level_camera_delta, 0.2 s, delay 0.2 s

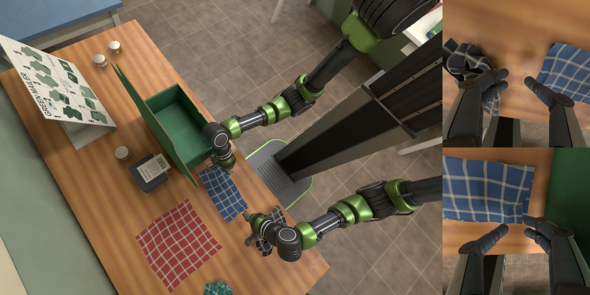R 101 865 215, -2 100 3, -67 -4 74, 25, tips 0 -22 146, 12 20 147, -12 21 147. L 230 874 -24, -1 100 0, -71 -1 71, 26, tips 0 22 146, 12 -21 147, -12 -21 147. Base. Camera 934, 11 94 32, 99 -12 0

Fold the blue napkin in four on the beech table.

R501498498500500500503t500498500i500502500m500502500 L499497498500499500502t500501500i500499500m500499500 B500500500
